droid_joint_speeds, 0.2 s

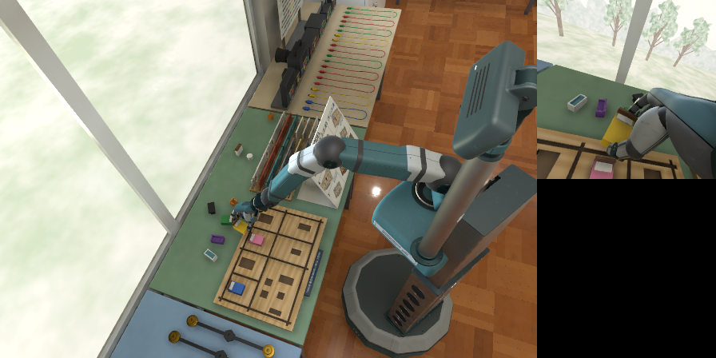R joints -46 70 79 -11 35, 513 520 891, -13 36 -92, 95 32 -1, 37, tips 16 10 125, 16 79 125, 6 45 63. Torso joints 797. Base. Camera -211 687 2203, 52 -24 -82, -57 -81 -12

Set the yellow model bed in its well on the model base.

[0.00, 0.00, 0.00, 0.00, 0.00, 0.78, 0.000, 0.000, 0.000, 0.000, 0.000, 0.000, 0.000, 0.000, 0.000, 0.000, -0.100, -0.002, 0.24]
